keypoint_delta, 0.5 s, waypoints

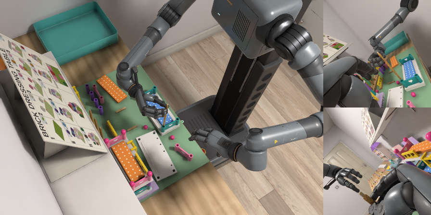R 85 1185 683, 98 2 -22, -22 -1 -98, 4, tips 16 36 124, 24 57 125, 6 57 125, -13 42 57. L 244 1158 522, -27 94 21, 74 34 -58, 96, tips 17 13 122, 29 -106 123, 6 -107 125, -18 -107 121. Base. Camera 1415, 5 86 50, 100 -6 0

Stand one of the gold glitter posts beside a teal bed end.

R498508500499500496501500504t502517494i499491497m500490495r500499501 L500501500 B500500500
